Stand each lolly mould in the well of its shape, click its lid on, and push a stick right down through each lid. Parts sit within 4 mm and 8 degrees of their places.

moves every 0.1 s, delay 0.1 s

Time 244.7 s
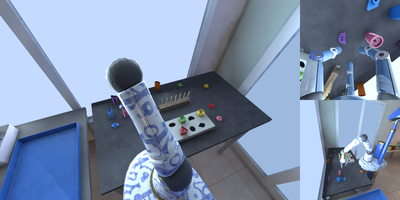C549 R471672381501600499466501594050t500467647i529516646m471517647e481559320

R467508514
R478508509501500501500
R490505505
hold
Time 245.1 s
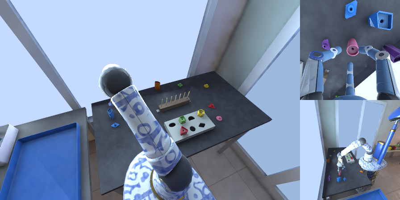C549 R459675386501600499467501594050t500467647i529516646m471517647e476565323

hold
hold
hold
hold
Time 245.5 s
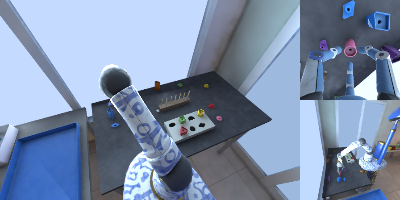C549 R458676387500600500467500594050t500467647i529516646m471517647e476566323

R500509500
R500517501500501500500
R500519501
R501515500
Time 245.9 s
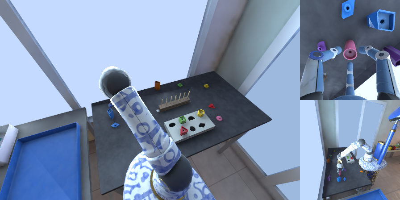C549 R458682387501600500468500595050t500467647i529516646m471517647e475569325

R501508500
R500503500
hold
hold
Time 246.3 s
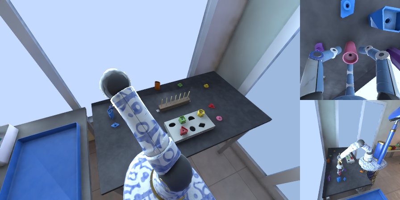C549 R458684387500600500468500595050t500467647i529516646m471517647e474570326

Rt500503500i498499500m502499500
Rt500509500i493496500m507496500
Rt500504500i498499500m502498500
Rt500505498i494497498m506496498
Rt500503500i498499500m502499500
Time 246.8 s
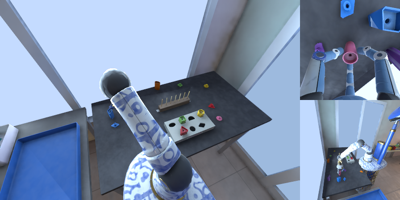C549 R458684387500600500468500595040t500473647i525514646m475514647e474570326

Rt500504500i497498500m504498500
Rt500498501i502501501
Rt500501500i500500501m500500501
Rt500506498i493496498m506497498
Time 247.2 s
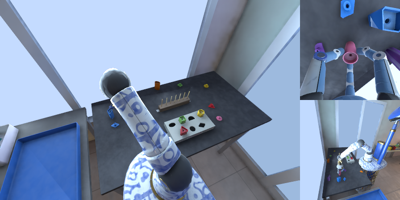C549 R458684387500600500468500595036t500474647i524514647m478513647e474570326

Rt500511496i488493495m511494495
R502499500t500506498i493496497m507496497
R509493497t500506498i492495497m508495497
R518486494t500508497i490494496m509494496
